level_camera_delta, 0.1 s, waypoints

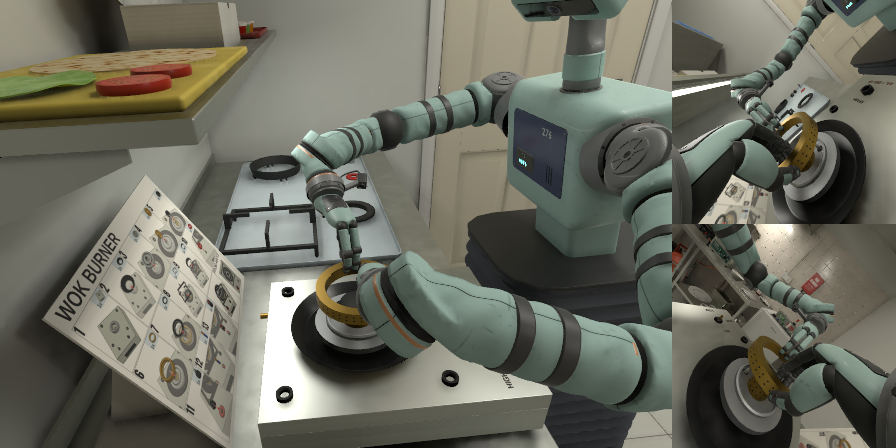R 4 366 554, 8 94 -33, 22 -34 -91, 10, tips 13 30 103, 19 52 105, 5 53 104. L 35 369 440, -7 94 33, 22 34 -92, 10, tips 14 -30 104, 20 -52 105, 5 -52 105. Base. Camera 537, -2 47 88, 100 4 0

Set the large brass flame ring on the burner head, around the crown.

R495520505500500500490t502514495i499494498m499493497 L495520505500500500490t501483494i499509497m500508497 B500500500
